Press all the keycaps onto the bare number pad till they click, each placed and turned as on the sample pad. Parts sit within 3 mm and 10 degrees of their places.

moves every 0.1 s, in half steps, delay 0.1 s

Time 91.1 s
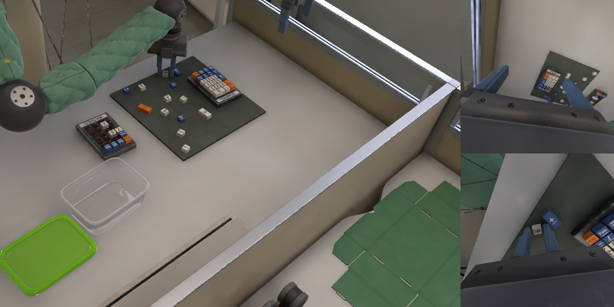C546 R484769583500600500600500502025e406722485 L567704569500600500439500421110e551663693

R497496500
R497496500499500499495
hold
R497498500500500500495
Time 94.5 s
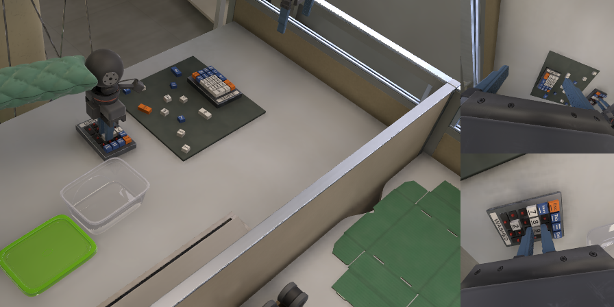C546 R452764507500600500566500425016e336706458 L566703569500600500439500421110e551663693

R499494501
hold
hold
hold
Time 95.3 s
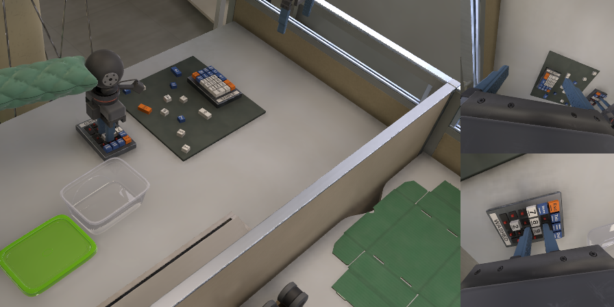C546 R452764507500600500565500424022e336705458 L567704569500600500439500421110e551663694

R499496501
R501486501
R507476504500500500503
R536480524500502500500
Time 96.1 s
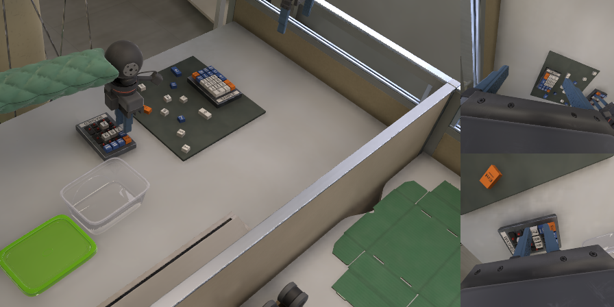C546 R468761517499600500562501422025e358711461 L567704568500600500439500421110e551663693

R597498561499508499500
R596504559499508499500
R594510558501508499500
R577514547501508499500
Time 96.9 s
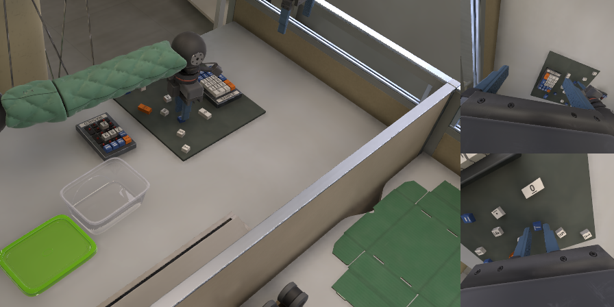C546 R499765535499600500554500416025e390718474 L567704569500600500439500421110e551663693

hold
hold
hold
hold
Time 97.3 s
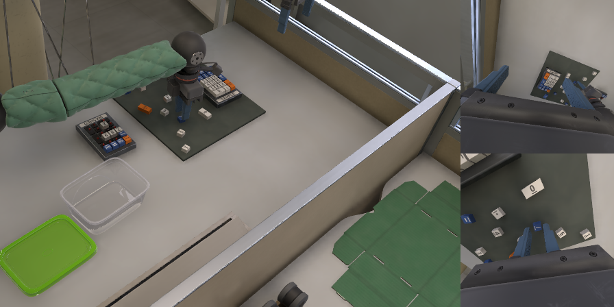C546 R499765535500600500554500416025e390718474 L567704569500600500439500421110e551663694

R497498497
hold
hold
hold
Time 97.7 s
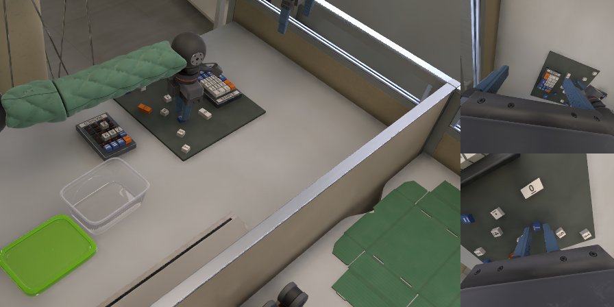C546 R499765535500600500554500416025e389718474 L567704569500600500439500421110e551663694

R497510500
R497522500500500500497
R497516500
R497504500501500499497
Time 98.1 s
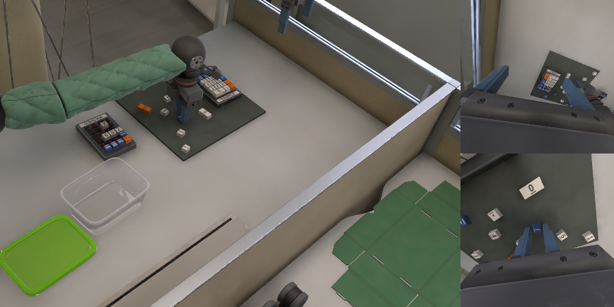C546 R499768535499600500554500416022e389719474 L567704569500600500439500421110e551663694

R497496500501500499497
R497496500500500500497
R497496500500500500497
R497498500500500500497
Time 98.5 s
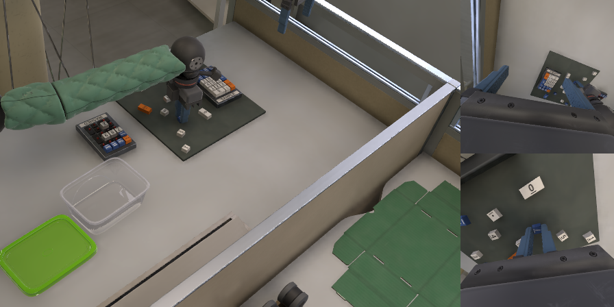C546 R499768535500600500554500416016e389720474 L567704569500600500439500421110e551663694

R497498500500500500497
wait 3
R497498500500500500497
hold
hold
R497484500
R490468493
R457456470499496499500
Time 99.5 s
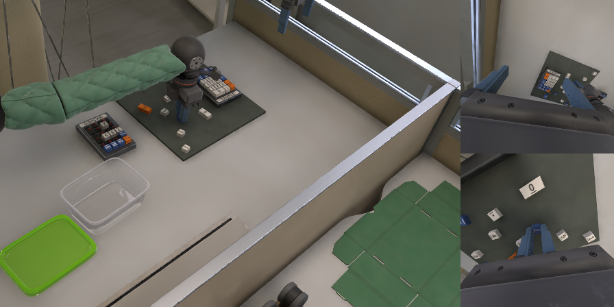C546 R499766535500600500554500416016e388718473 L567704569500600500439500421110e551663694

R420456445500492500500
R396468429500490500500
R390486424500488500500
R387496421500488500500
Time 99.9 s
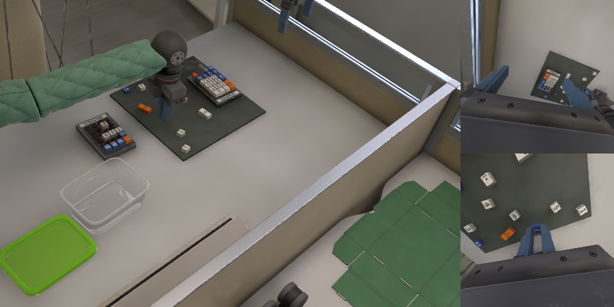C546 R485759525500600500558500419016e374713466 L567704569500600500439500421110e551663693

R391500425501490501500
R409504439501492501500
R436504457500494500500
R466502478
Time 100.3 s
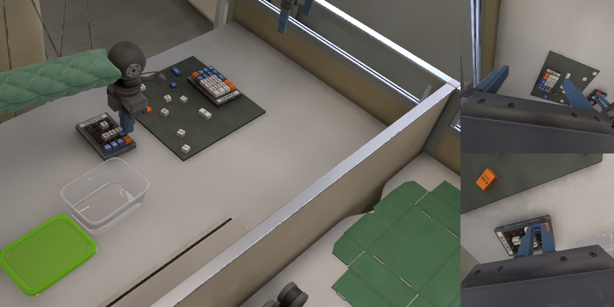C546 R463760510500600500565500424016e347707459 L567704569500600500439500421110e551663694

hold
hold
hold
hold
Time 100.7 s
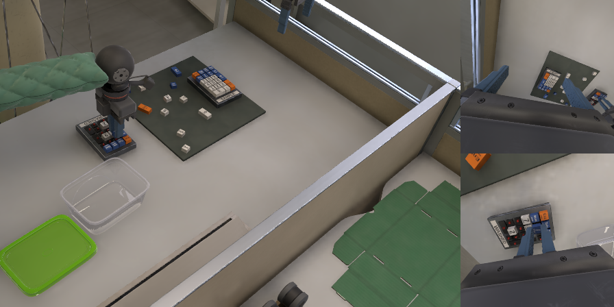C546 R459760507500600500566500424016e342706458 L567704569500600500439500421110e551663693

hold
hold
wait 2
R499506501500498500500
R499512501
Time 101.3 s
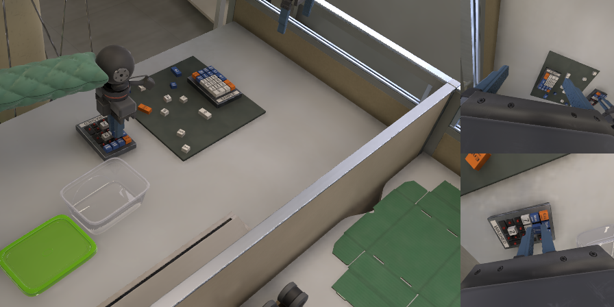C546 R459761507500600500566500425016e342706458 L567704569500600500439500421110e551663693

R499514501
R499510501
hold
hold
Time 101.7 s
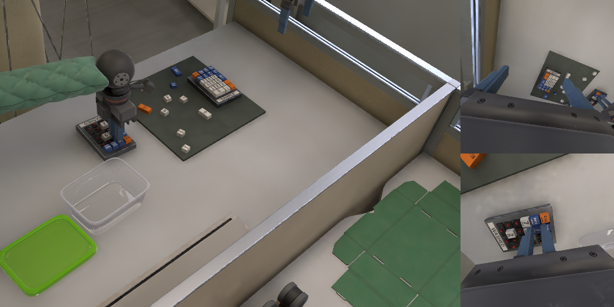C546 R459763507500600500566500425016e342707458 L567704569500600500439500421110e551663694

hold
R499498501500500500505
hold
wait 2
R499494501
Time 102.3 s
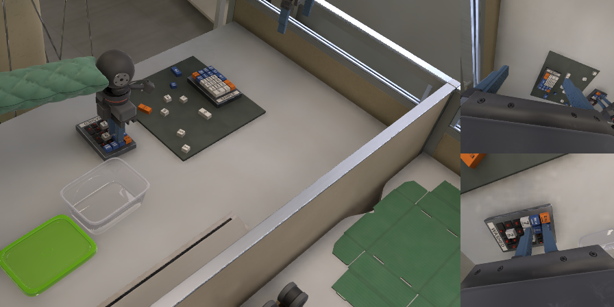C546 R459763507500600500566500425021e342707458 L567704569500600500439500421110e551663694

R499490501
R499488501500500500486
hold
hold
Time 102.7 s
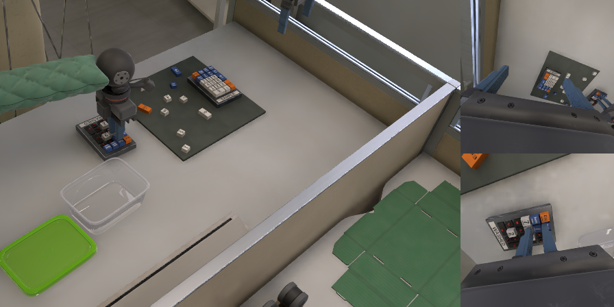C546 R459762507500600500566500425008e342706458 L567704569500600500439500421110e551663694

hold
R499500501
R499506501
R499512501
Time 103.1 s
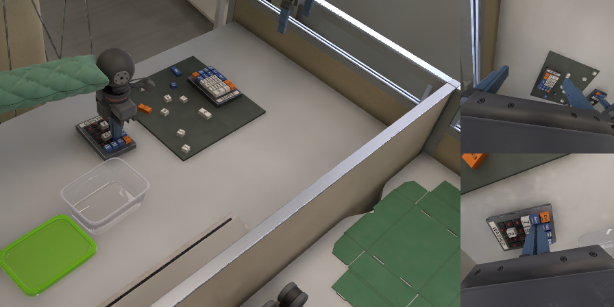C546 R459763507500600500566500425003e342707458 L567704569500600500439500421110e551663694

R499514501
R499514501
hold
hold
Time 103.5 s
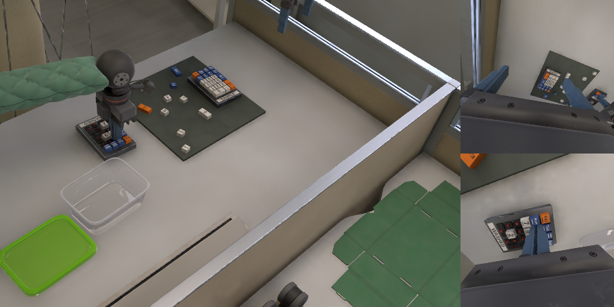C546 R459763507500600500566500425003e342707459 L566704569500600500439500421110e551663693

R500494500
R507476501500498500521
R545472502500490500500
R586482503500482500500
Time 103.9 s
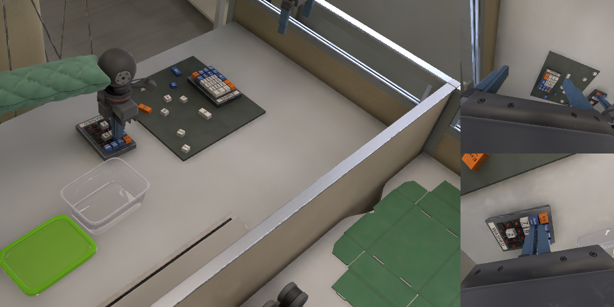C546 R463761507500600500568500427024e346706458 L567704568500600500439500421110e551663693

R613494504500478500500
R620498503499476499500
R623508502499474499500
R619516501499474499500
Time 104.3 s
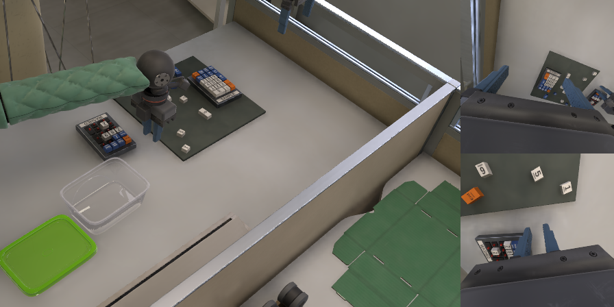C546 R488761507499600500580501440024e370708462 L567704569500600500439500421110e551663693

R595518500499480499500
R566514500500486497500
R535506501500492497500
hold
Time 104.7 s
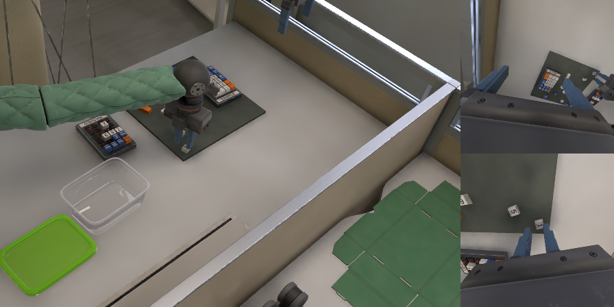C546 R503765507499600500586501449024e382709466 L567704569500600500439500421110e551663694

R499496499
hold
hold
hold
R497498497
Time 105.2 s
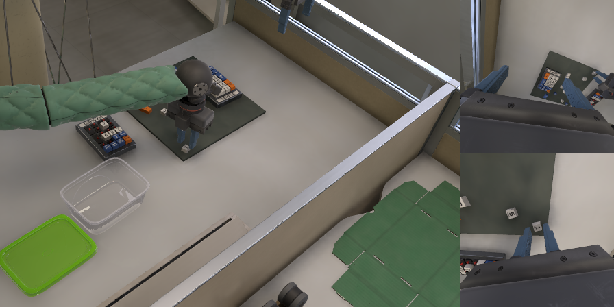C546 R504765507500600500586500450024e384709467 L567704569500600500439500421110e551663694

hold
hold
R497498500
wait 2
R497512500
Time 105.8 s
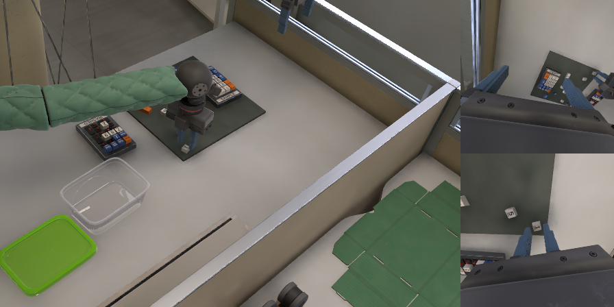C546 R504765507500600500586500450024e384709467 L567704569500600500439500421110e551663694

R497524500500498500495
R496518501
R499502501500500500500
R499496501500500500495
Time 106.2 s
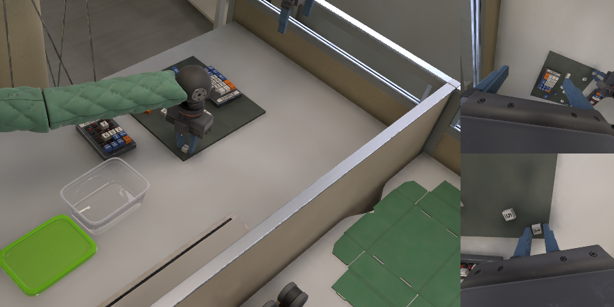C546 R504769507500600500587500450019e384710467 L567704569500600500439500421110e551663694

hold
R497498500500500500495
hold
hold
R497498500
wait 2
R497484500
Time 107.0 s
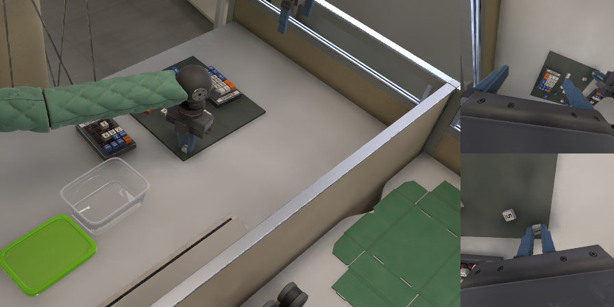C546 R504768507500600500587500450016e384710467 L567704569500600500439500421110e551663694

R486468503500502500500
R445454514500510500500
R400456526500518500500
R370470533501524499500
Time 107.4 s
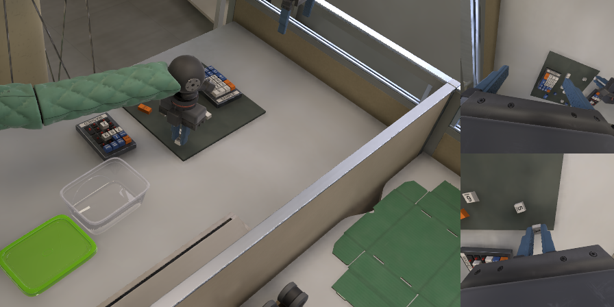C546 R493761510500600499583499444016e375708464 L567704569500600500439500421110e551663694

R356488536501526501500
R361498537501526501500
R366500537501524501500
R386504531501520501500
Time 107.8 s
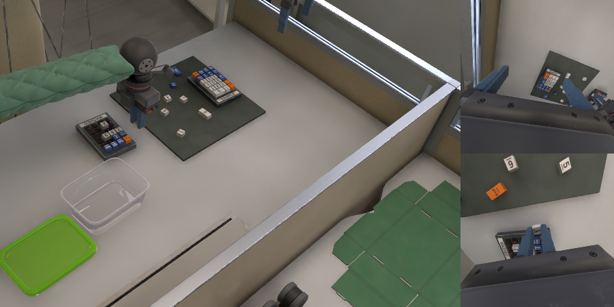C546 R467759517501600500573499431016e358709460 L567704569500600500439500421110e551663694

R417506522501516501500
R456504513
hold
R497500503
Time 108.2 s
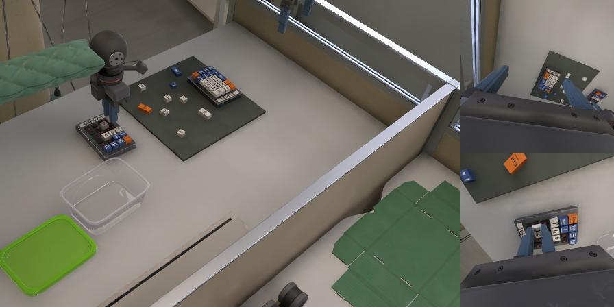C546 R453760521500600500566500425016e343709459 L567704569500600500439500421110e551663694

hold
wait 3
R499496501
hold
hold
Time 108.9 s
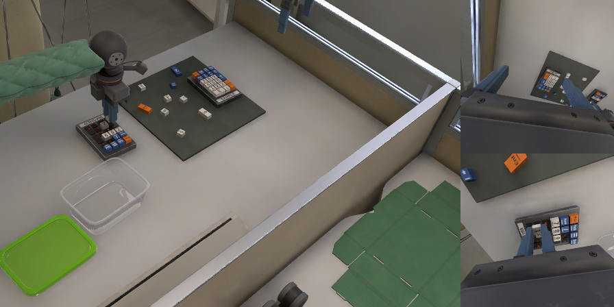C546 R453760521500600500566500425016e343709459 L567704569500600500439500421110e551663693

R499498501
hold
R499502501500502500500
R499510501
R499518501
R499518501
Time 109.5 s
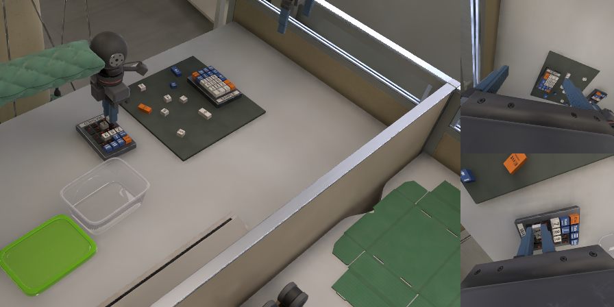C546 R453762521500600500565500424016e343709460 L567704569500600500439500421110e551663693

R499518501
R499518501
R499514501
R499504501
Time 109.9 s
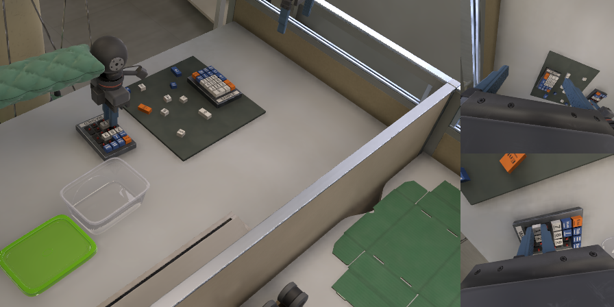C546 R453764521500600500566500424016e343711460 L567704569500600500439500421110e551663693

R499498501
R499496501
hold
hold
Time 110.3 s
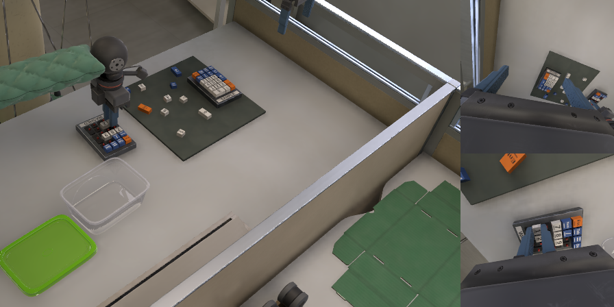C546 R453765521500600500566500424016e342711460 L567704568500600500439500421110e551663693

hold
R499496501500500500510
R499496501500500500506
hold
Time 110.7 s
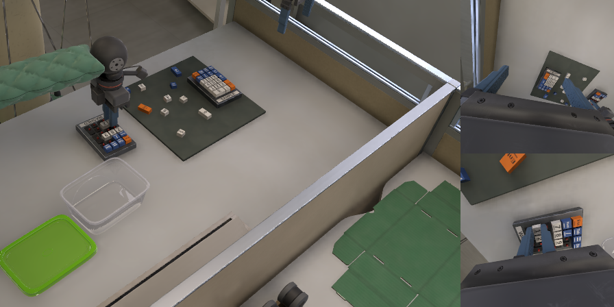C546 R453765521500600500565500424016e342711460 L567704569500600500439500421110e551663694

hold
R499490501
R499480501
R519478512500496500503
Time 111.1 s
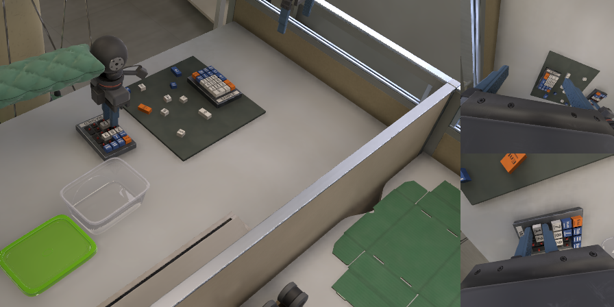C546 R453763521500600500565500424022e343710460 L567704569500600500439500421110e551663694

R551486530500490500500
R576496546499486501500
R588498552500484500500
R591500555500482500500
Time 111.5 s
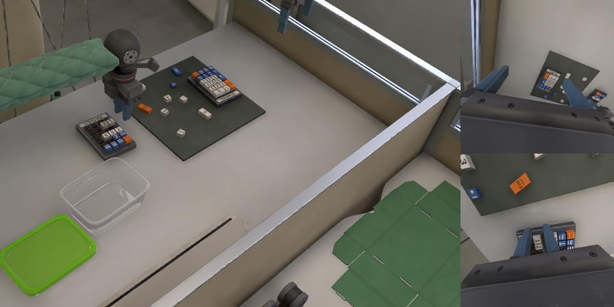C546 R462761526500600500570500429025e355713462 L567704569500600500439500421110e551663693

R591508555500482500500
R579512548499484499500
R560512536500488497500
R539510523500492497500
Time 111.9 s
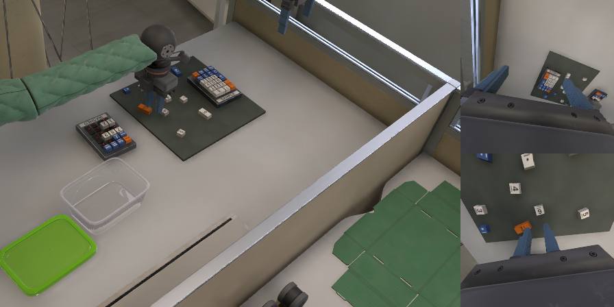C546 R484764539499600500579500439025e381717469 L567704569500600500439500421110e551663693

R514504508
hold
R497498500500500500500
hold
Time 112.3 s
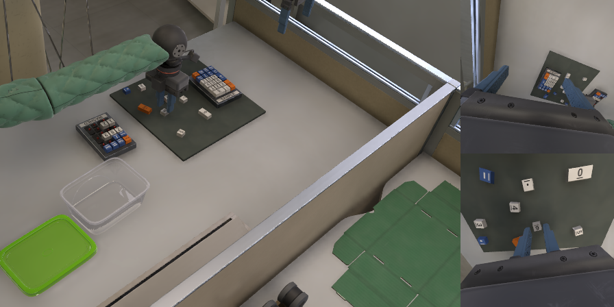C546 R487765540500600500581500441025e383717470 L567704569500600500439500421110e551663693

hold
hold
R497496500
R496496499
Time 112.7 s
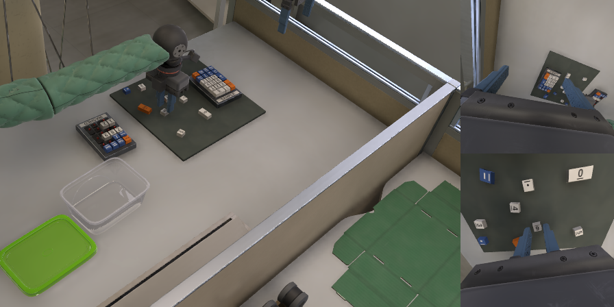C546 R487765541500600500581500441025e383717471 L567704569500600500439500421110e551663694

hold
hold
hold
R497512500
R497524500500500500495
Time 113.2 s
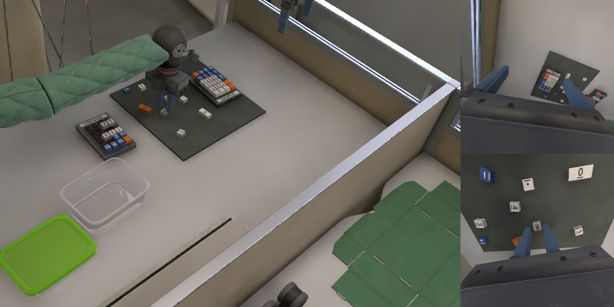C546 R487765540500600500581500441025e383717470 L567704569500600500439500421110e551663694

R497518500
hold
R499498499500500500495
hold
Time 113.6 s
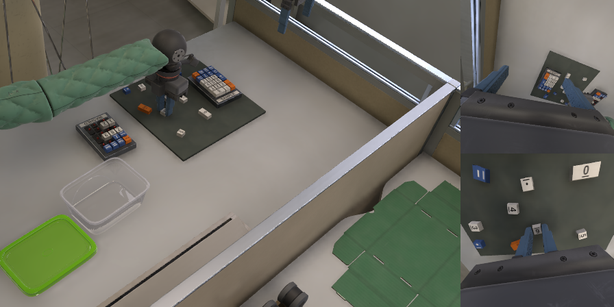C546 R487768541500600500581500441016e382719471 L567704569500600500439500421110e551663694

R499498499500500500495
hold
hold
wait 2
R497484500
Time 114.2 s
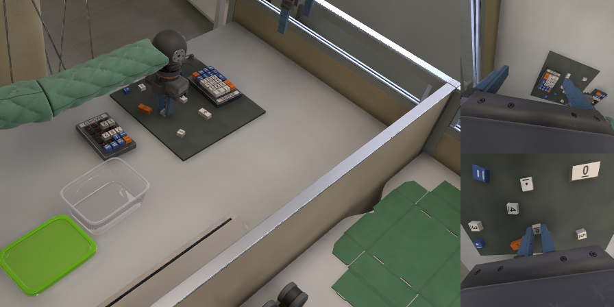C546 R487768540499600500581501441016e382719471 L567704569500600500439500421110e551663694

R490468496501494499500
R467456476501468499500
R440456456500442500500
R424468440500426500500
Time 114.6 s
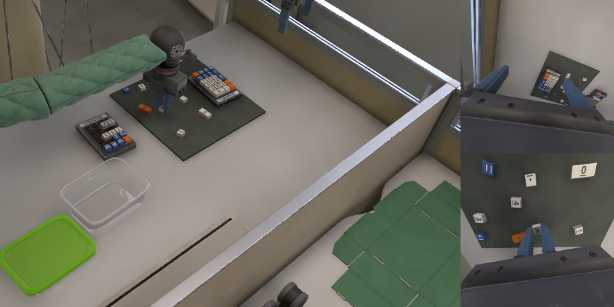C546 R484763539500600500586500449016e380715468 L567704569500600500439500421110e551663693

R417488439500420500500
R417498436500418500500
R418498438501418501500
R417498436500418503500
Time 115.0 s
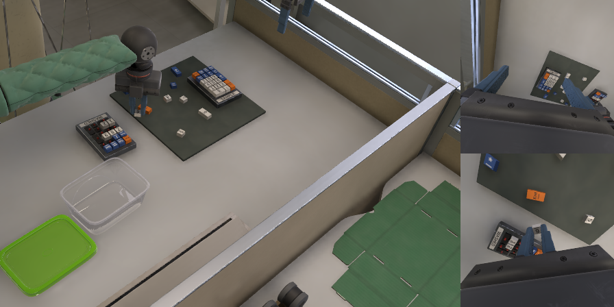C546 R466760524501600500599499512016e355701457 L567704569500600500439500421110e551663694

R421498440500422500500
R433502451500434500500
R451504467500454500500
R476502482499474501500
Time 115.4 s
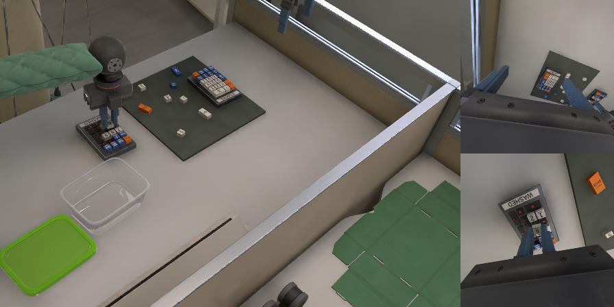C546 R451760512500600500580500560016e338694454 L567704569500600500439500421110e551663694

hold
hold
R499498501
hold
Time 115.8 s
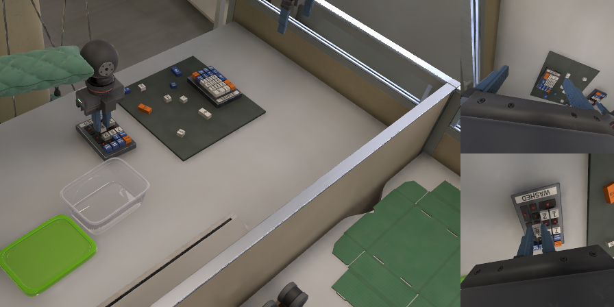C546 R449761511500600500575500566016e337693454 L567704568500600500439500421110e551663693

hold
R499498504
hold
hold
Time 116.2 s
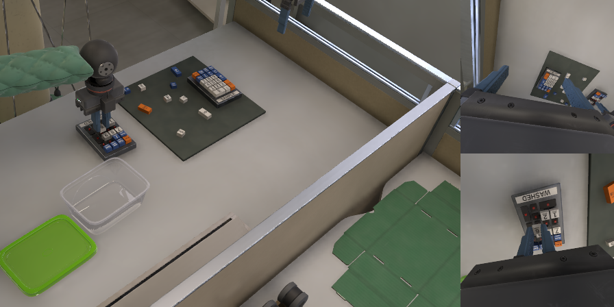C546 R449761511500600500575500566016e337693454 L567704568500600500439500421110e551663693

hold
R499506501
R500514503
R500518503
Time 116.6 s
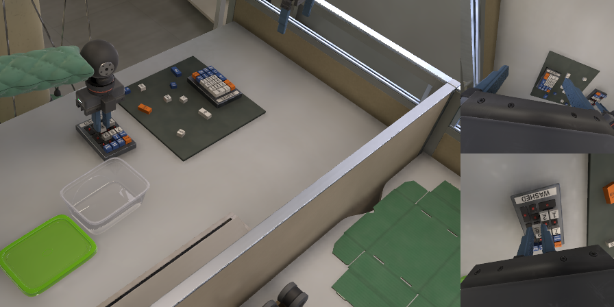C546 R449762511500600500575500566016e337694454 L567704569500600500439500421110e551663693

R499518501
R497518500
R499518501
R499510501
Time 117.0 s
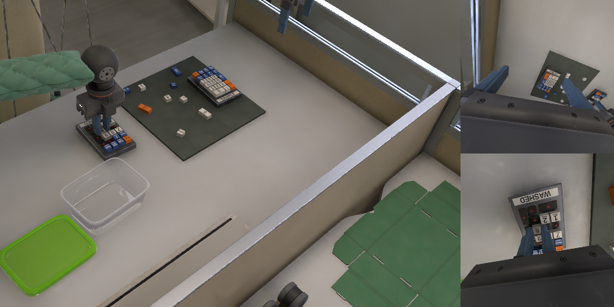C546 R449764511500600500575500566016e337695454 L567704569500600500439500421110e551663693

R499498501
R499496501
hold
hold
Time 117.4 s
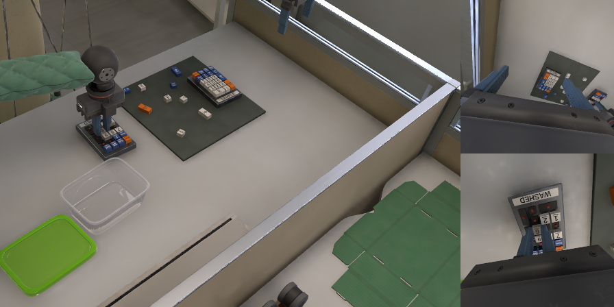C546 R449765511499600500575500566016e337695454 L567704568500600500439500421110e551663693

hold
hold
hold
R499494501500500500510
R499494501500500500506
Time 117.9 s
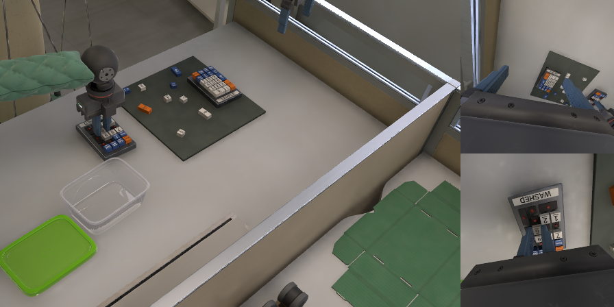C546 R449765511500600500575500566016e337695455 L567704568500600500439500421110e551663694

hold
R499496501
R500492503
R500480503
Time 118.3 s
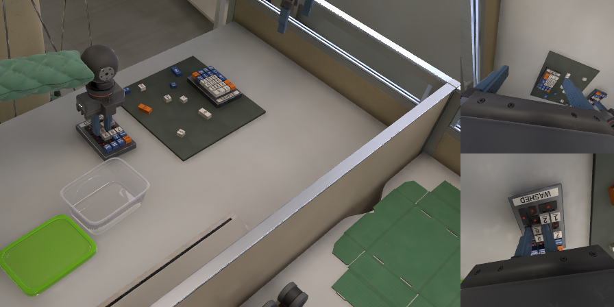C546 R449764511500600500575500566022e337695454 L567704569500600500439500421110e551663694

R513476524500486500522
R533486560500466500500
R549496593500450500500e605522510
R560498608500442500500e625520515
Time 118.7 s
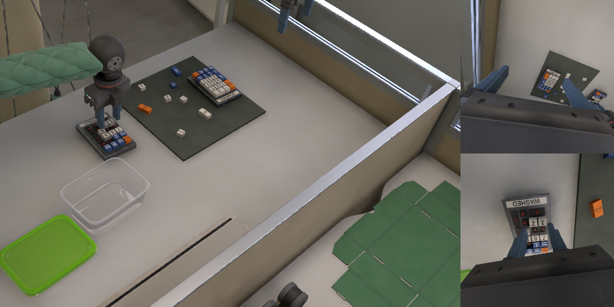C546 R455761522500600500559500581044e349697455 L567704569500600500439500421110e551663694

R562496611500438500500
R561498612500438500500
R560496611500438500500
R563496614501436499500
